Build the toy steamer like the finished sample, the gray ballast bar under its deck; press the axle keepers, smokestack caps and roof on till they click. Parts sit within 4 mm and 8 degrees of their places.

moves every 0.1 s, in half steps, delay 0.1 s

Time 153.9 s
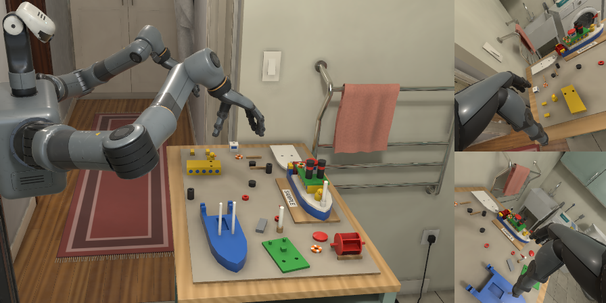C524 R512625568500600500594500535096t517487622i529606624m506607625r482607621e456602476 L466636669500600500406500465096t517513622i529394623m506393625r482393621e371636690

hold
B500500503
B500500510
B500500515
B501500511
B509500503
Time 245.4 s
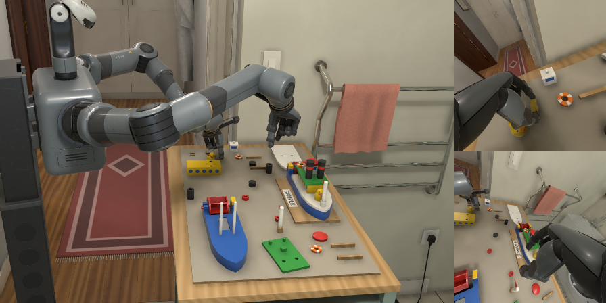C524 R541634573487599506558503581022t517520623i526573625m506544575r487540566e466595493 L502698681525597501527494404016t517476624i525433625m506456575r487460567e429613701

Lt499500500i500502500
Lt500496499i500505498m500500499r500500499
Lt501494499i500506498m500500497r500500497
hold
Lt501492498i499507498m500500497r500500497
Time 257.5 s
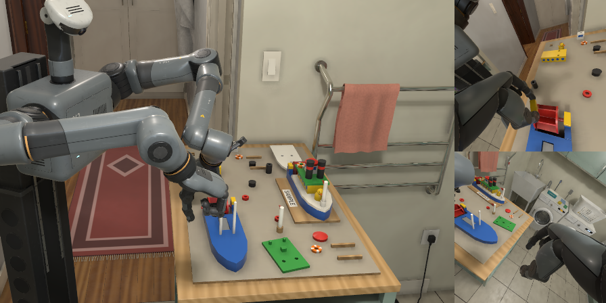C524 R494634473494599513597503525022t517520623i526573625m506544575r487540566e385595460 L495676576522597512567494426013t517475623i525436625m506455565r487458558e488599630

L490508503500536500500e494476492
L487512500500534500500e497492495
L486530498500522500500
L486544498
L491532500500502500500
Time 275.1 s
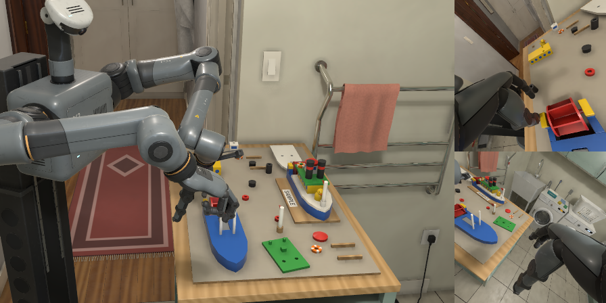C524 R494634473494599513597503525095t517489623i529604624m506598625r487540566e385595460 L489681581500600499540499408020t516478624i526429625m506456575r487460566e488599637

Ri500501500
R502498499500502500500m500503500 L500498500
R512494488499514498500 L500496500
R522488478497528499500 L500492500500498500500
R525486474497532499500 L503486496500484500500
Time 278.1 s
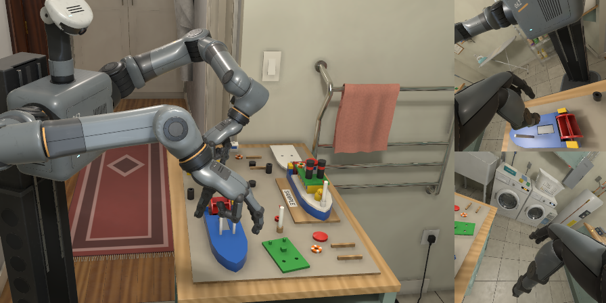C524 R506627460500600509597502474096t517487622i529606623m506607624r487540566e392595460 L499651567500600499585500552020t516478624i526429625m506456575r487460566e482588653

L506478490500464500500
L508478489499464498500
L507480492499464498500e484480517
L507478492500464500500e483478515
L506478490500464500500e483482515
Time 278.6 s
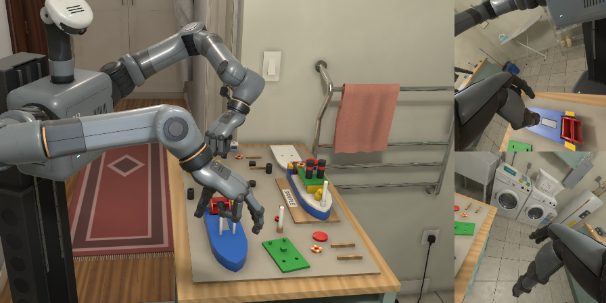C524 R506627460501600509597502474096t517487622i529606623m506607624r487540566e393595460 L501645565501600499562500578020t516478624i526429625m506456575r487460566e478584658

L506480490500464500500e483482515
L506480490500464500500e482480513
L507480492499466498500
L504488496499480498500
L502494499498494501500
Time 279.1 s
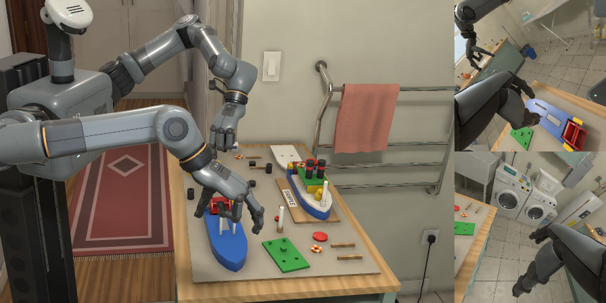C524 R506627460500600509597502474096t517487622i529606623m506607624r487540566e393595460 L503639562501600500534500594020t516478624i526429625m506456575r487460566e474579662

L500500500
L500500500500500500500
L500500500
hold
B500500504
B500500512
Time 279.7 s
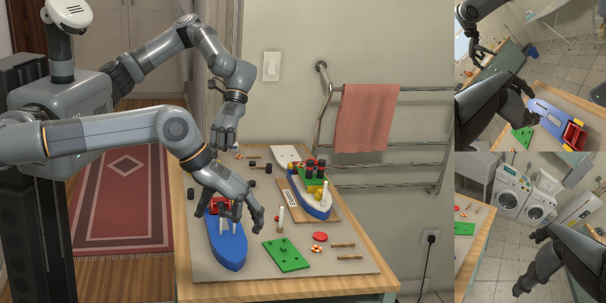C524 R506627460500600509597502474096t517487622i529606623m506607624r487540566e393595460 L503639562501600499533500594020t516478624i526429625m506456575r487460566e473579662

B500500522
R502500504 B500500531
R503498505 B500500538
L500500504 B500500544
B500500551
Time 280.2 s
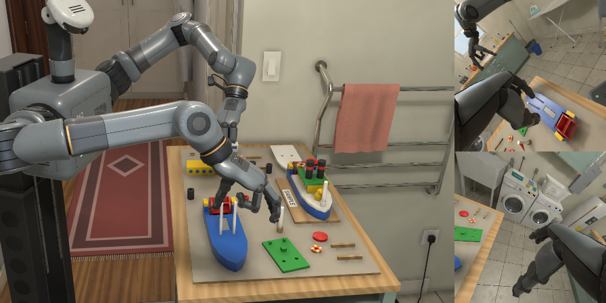C524 R517627472500600509598502482096t517487622i529606623m506607624r487540566e404595462 L505639573501600499524500597020t516478624i526429625m506456575r487460566e467579670

R501500502 B500500557
B500500563
B500500567
L499500503 B500500572
L499500503 B500500576
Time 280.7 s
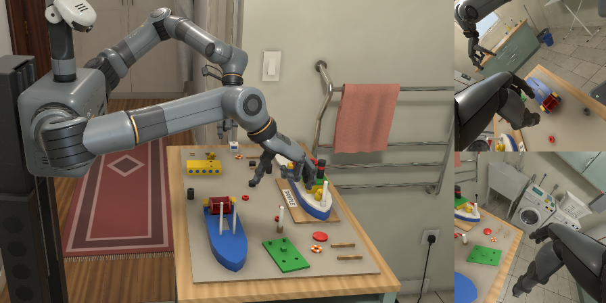C524 R540627506498600509600502505096t517487622i529606623m506607624r487540566e432595471 L505639602501600500502500600020t516478624i526429625m506456575r487460566e446579688

B500500579
R499498503 B500500581
B500500582
B500500582
B500500581
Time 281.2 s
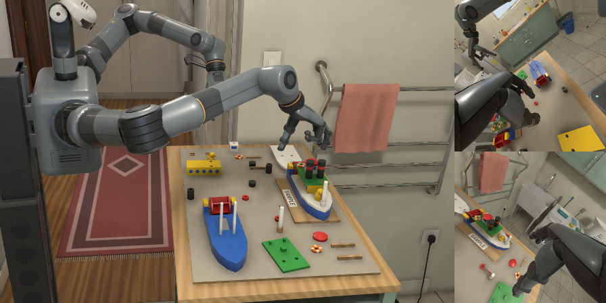C524 R557627558495600507594502534096t517487622i529606623m506607624r487540566e464595492 L495639639501600500472500596020t516478624i526429625m506456575r487460566e413579703

B500500579
B500500576
B500500573
R499500498 B500500569
B500500564
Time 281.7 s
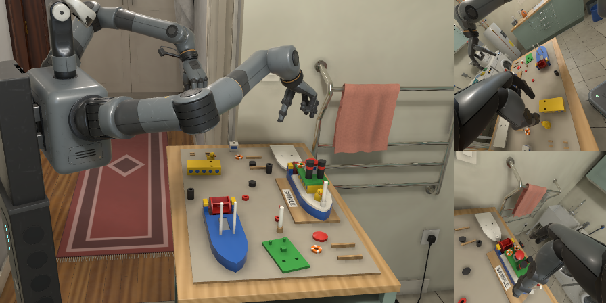C524 R558627612493600506580502561096t517487622i529606623m506607624r487540566e489595521 L475639671501600500445501584020t516478624i526429625m506456575r487460566e378579708

B500500557
R500500496 B500500551
B500500544
B500500537
B500500529
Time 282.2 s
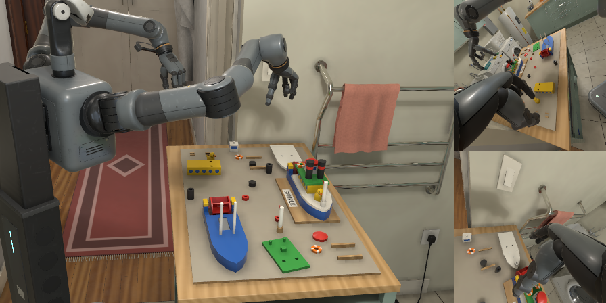C524 R548627649492600504565502576096t517487622i529606623m506607624r487540566e500595546 L455639690501600500429501570020t516478624i526429625m506456575r487460566e352579705

L501500497 B500500521
R501500497 B500500513
R502500495 L504498498
L504498498
hold
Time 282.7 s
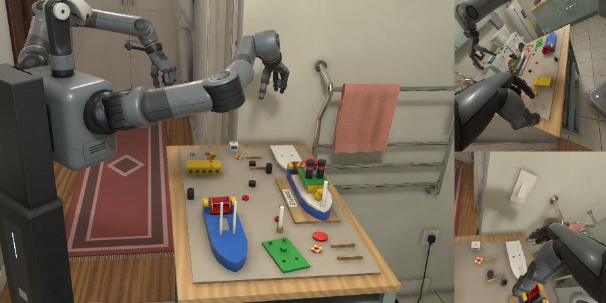C524 R544627661492600503559502581096t517487622i529606623m506607624r487540566e503595555 L447639695501600500424501565020t516478624i526429625m506456575r487460566e344579703

hold
hold
hold
R509524504499508498500
R519552511499518498500
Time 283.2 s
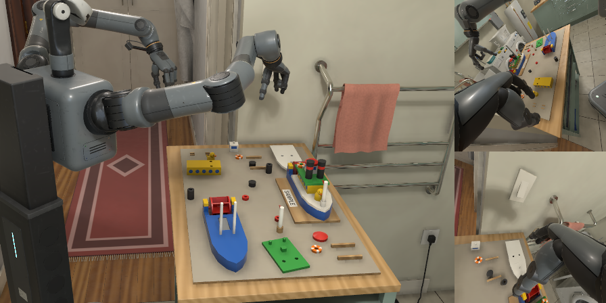C524 R544627660492600504559502581096t517487622i529606623m506607624r487540566e503595554 L448639694501600501424500565020t516478624i526429625m506456575r487460566e344579703

R529574517499528498500
R535586521498532496500
R536592522497534495500
R534592523497534495500
R534592523498534496500e509532545
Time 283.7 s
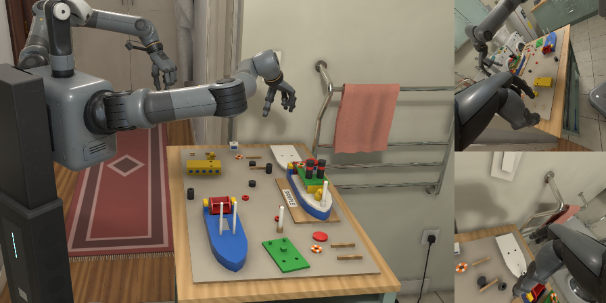C524 R552647665495600503578502563096t517487622i529606623m506607624r487540566e506601561 L448639694501600501424500565020t516478624i526429625m506456575r487460566e344579703

R535592521498534496500e507534550
R538592522497534495500e504536558
R536592522497534495500
R536590522497534495500
R532586520496532497500
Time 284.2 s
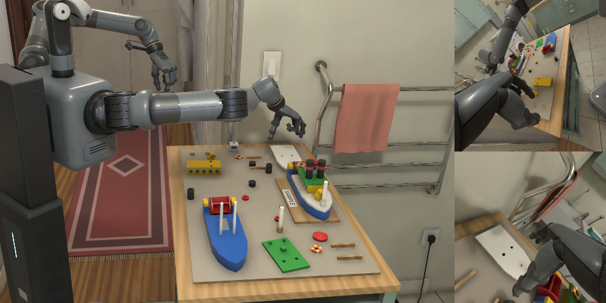C524 R562673671499600502594501534096t517487622i529606623m506607624r487540566e508611576 L448639694501600501424500565020t516478624i526429625m506456575r487460566e344579703

R526572516498526496500
R519554511498520496500
R509528504
hold
hold
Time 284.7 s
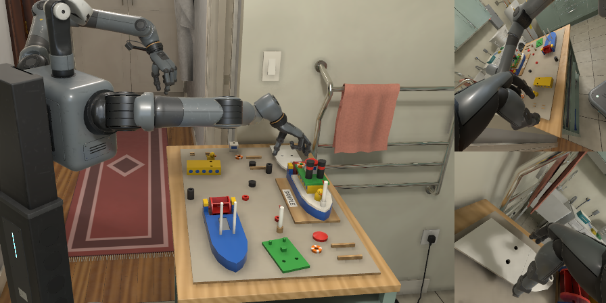C524 R569690675500600499599500514096t517487622i529606623m506607624r487540566e505622590 L448639695501600501424500565020t516478624i526429625m506456575r487460566e344579703

hold
hold
hold
R496514497500502500500
R496526496503504501500
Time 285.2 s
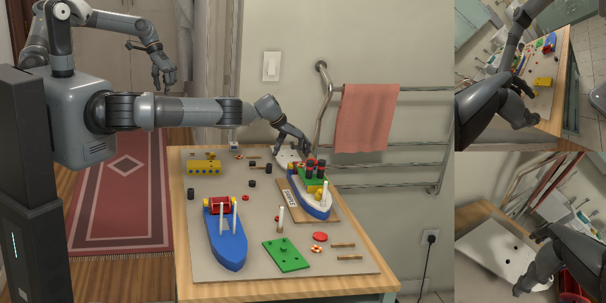C524 R569690674501600499599499514096t517487622i529606623m506607624r487540566e505622590 L448639694501600501424500565020t516478624i526429625m506456575r487460566e344579703

R496528497
R499524498
R500516500
hold
hold
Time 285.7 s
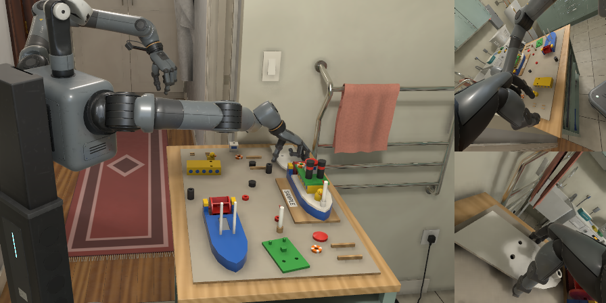C524 R568697674500600500599500512096t517487622i529606623m506607624r487540566e505625590 L448639694501600501424500565020t516478624i526429625m506456575r487460566e344579703

Rt500509502i500498501m500497500
Rt500511502i500496501m500495500
Ri500496501m500495500
Rt500501500i500501500m500495500
Ri500501500m500495500
Rt501508502i500499501m500498501
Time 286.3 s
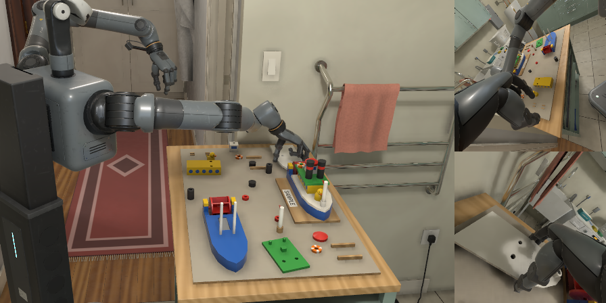C524 R568696674501600500599499512094t516493623i529603624m506602624r487540566e505625590 L448639694501600501424500565020t516478624i526429625m506456575r487460566e344579703

Rt501521503i500492502m500493501r500500498
Rt501532502i499487503m500487501r500500497
Rt501534501i499486503m500484500r500500497
Ri499487503r500500497
Ri499487503r500500497
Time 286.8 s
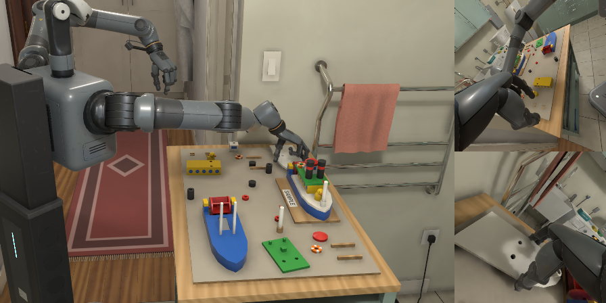C524 R568696674501600501599499512090t515495623i529602625m506601625r487540564e505625590 L448639694501600501424500565020t516478624i526429625m506456575r487460566e344579703

Rt503533501i499487503r500500497
hold
R499500498i499487503r500501497
R499488498e503484501
R496472500498498501500e504478498
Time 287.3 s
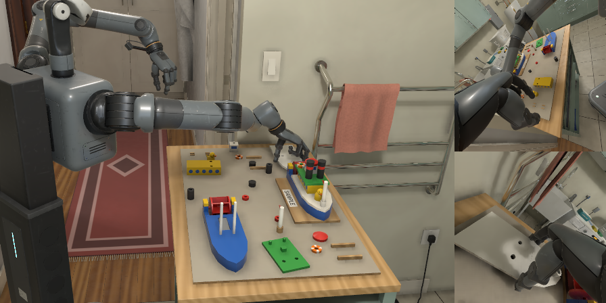C524 R568696674501600500599499512090t515495623i529602625m506601625r487541559e505625590 L448639694501600501424500565020t516478624i526429625m506456575r487460566e344579703

R479446502500490500500i499487503r500501498
R459428498500484500500
R447414497500480500500
R443412497500478500500
R444410499500478500500e504452462
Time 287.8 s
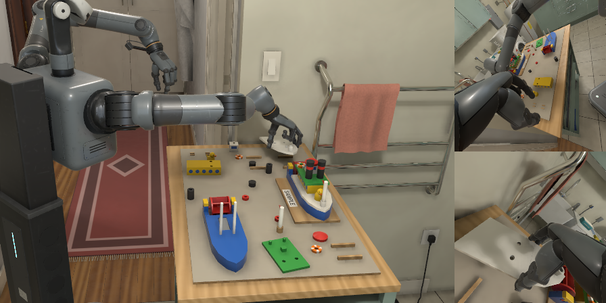C524 R559679674501600500597499525090t515495624i529601625m506601625r487542556e507616582 L448639694501600501424500565020t516478624i526429625m506456575r487460566e344579703

R445412498498478501500e500454464
R446414500499478503500e497458468
R448418499499480503500
R455428500500482500500t504533501r500501500
R466446499500486500500
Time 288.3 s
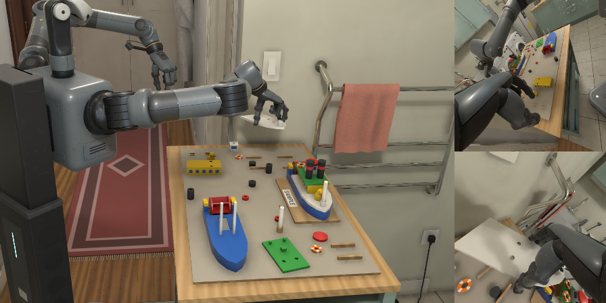C524 R544656673501600500590499544090t515495624i529601625m506601625r487542556e507604572 L448639694501600501424500565020t516478624i526429625m506456575r487460566e344579703

R482472500
R496492500
hold
hold
hold
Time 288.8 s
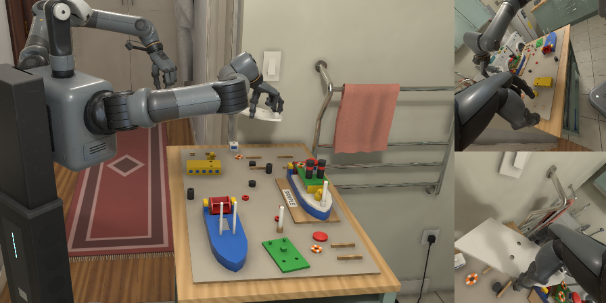C524 R541651673501600500588499548090t516495624i529601625m506601625r486543556e507602570 L448639694501600501424500565020t516478624i526429625m506456575r487460566e344579703

B500500495
B500500487
B500500476
R503500496 L503500496 B500500466
B500500458
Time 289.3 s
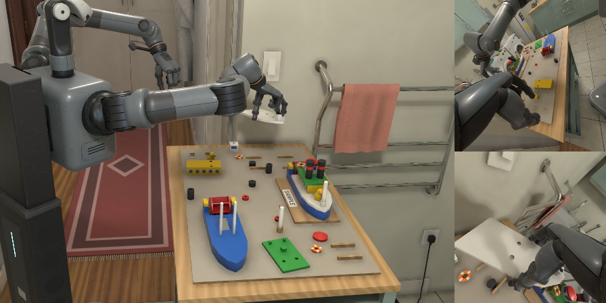C524 R543651668501600500590499544090t516495624i529601625m506601625r486543556e506602566 L451639692501600500426501567020t516478624i526429625m506456575r487460566e348579704

B500500450
R501498497 B500500444
B500500437
L502498499 B500500432
R500500496 B500500427
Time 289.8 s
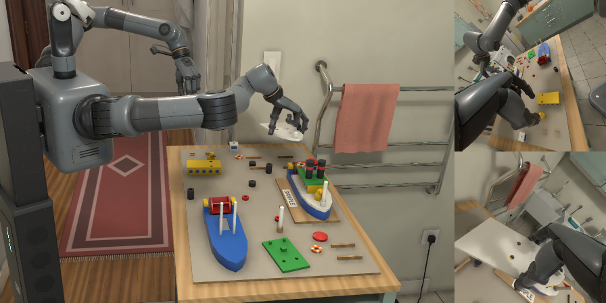C524 R557651629501600500597499523090t516495624i529601625m506601625r486543556e499602541 L473639673501600500443501582020t516478624i526429625m506456575r487460566e371579708

L501500497 B500500424
R499498498 B500500421
B500500420
B500500419
B500500420
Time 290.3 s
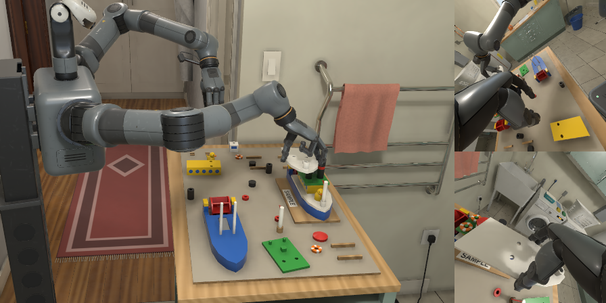C524 R561651575501600500600499494090t516495624i529601625m506601625r486543556e480602508 L494639642501600500470500595020t516478624i526429625m506456575r487460566e407579705

B500500423
B500500427
B500500432
B500500437
Rt502533501i500489503 B500500443
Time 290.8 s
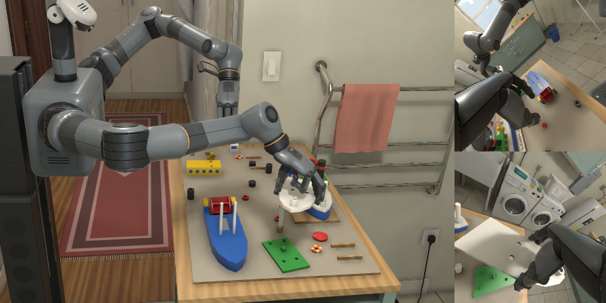C524 R550651524501600500594499466090t516495624i529601625m506601625r486543556e453602482 L504639607501600500497500600020t516478624i526429625m506456575r487460566e439579692

R499498503 B500500450
B500500458
L499500503 B500500467
R500498504 B500500477
L498500505 B500500486
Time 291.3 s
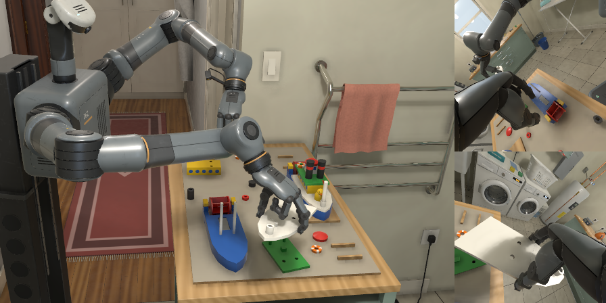C524 R537651496501600500587499451090t516495624i529602625m506601625r486543556e433602471 L506639586501600500514500599020t516478624i526429625m506456575r487460566e457579680

R503498505
hold
hold
hold
hold
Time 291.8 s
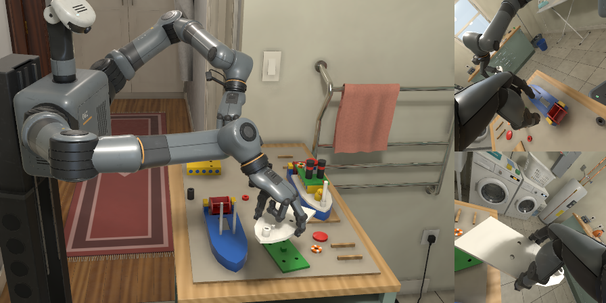C524 R536651495501600499586499450090t516495624i529602625m506601625r486543556e430602470 L506639585501600499516500599020t516478624i526429625m506456575r487460566e459579678

R486504521500490500500
R469510542500480500500
R460514558500474500500
R453516568502468499500
R450518570502466499500
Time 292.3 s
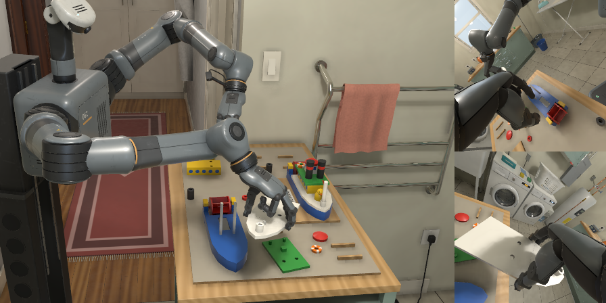C524 R530653505501600499593499464090t516495624i529602625m506601625r486543556e427602468 L506639585501600499516501599020t516478624i526429625m506456575r487460566e459579678

R452518569500466500500
R452516571500466500500
R452518571501468502500
R452518569501468502500e492496497
R455516567502468499500
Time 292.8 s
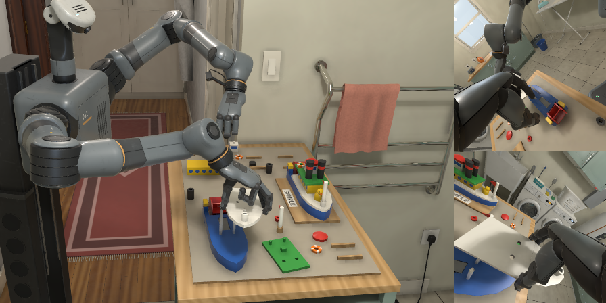C524 R518658522502600499600498493090t516495624i529602625m506601625r486543556e422603465 L506639585501600499516500599020t516478624i526429625m506456575r487460566e459579678

R462516554502474499500
R472516538501480502500
R486510521
hold
R500500500502500499500
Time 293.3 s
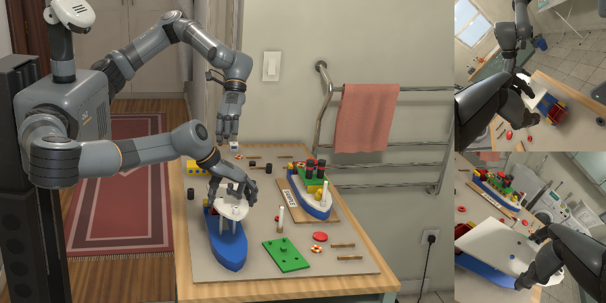C524 R509662535501600500599499514090t516495624i529602625m506601625r486543556e422604465 L506639585501600499516500599020t516478624i526429625m506456575r487460566e459579678

hold
hold
hold
hold
R500502500503500501500
R501504497510500502500
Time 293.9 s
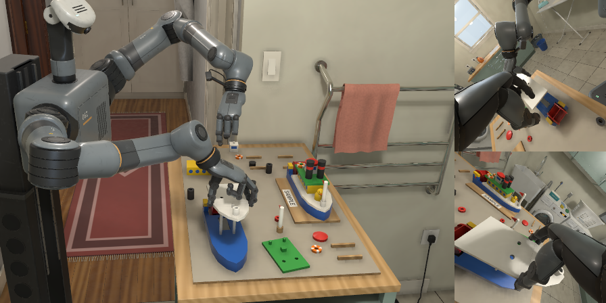C524 R509662535502600501599498514090t516495624i529602625m506601625r486543556e422604465 L506639585501600499516500599020t516478624i526429625m506456575r487460566e459579678

R501508497513498500500
R501510497513498500500
R501510497512500501500
R499510498507500501500
R500510500504500500500
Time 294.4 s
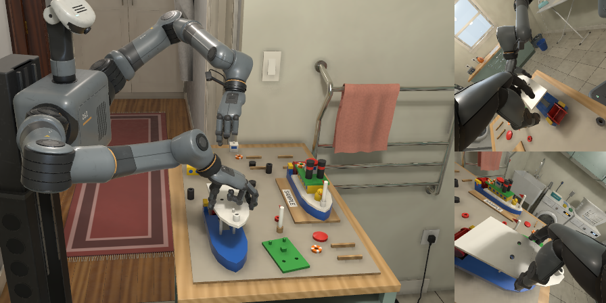C524 R510665535501599512599497515090t516495624i529602625m506601625r486543556e419605464 L506639585501600499516500599020t516478624i526429625m506456575r487460566e459579678

R500510500
R498508501
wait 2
R500498500
hold
R500508500
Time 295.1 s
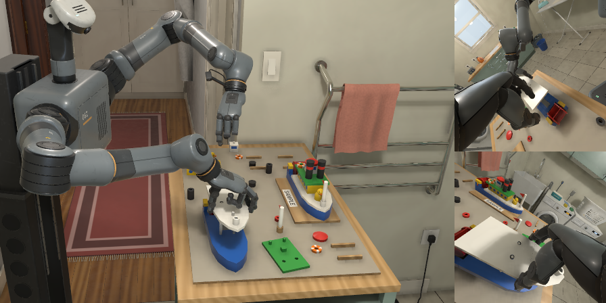C524 R510667535501599513599497515090t516495624i529602625m506601625r486543556e419606464 L506639585501600499516500599020t516478624i526429625m506456575r487460566e459579678

R500526500
R500540500
R500546500
R498546501t502532501i500488503m499483500
R498548501
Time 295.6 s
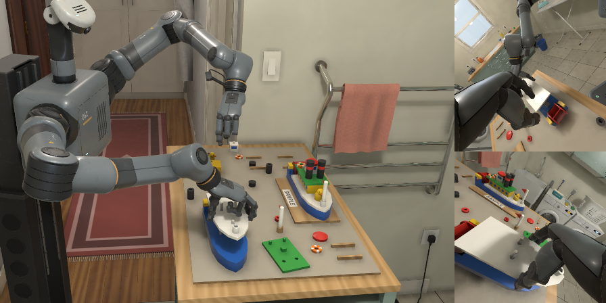C524 R510673535501599513599497514090t516495624i529602625m506601625r486543556e420610464 L506639585501600499516500599020t516478624i526429625m506456575r487460566e459579678

R498548501e507518501
R498548501
R500544500
R500536500i500488503m499483500
R497524499i500488503m499483500
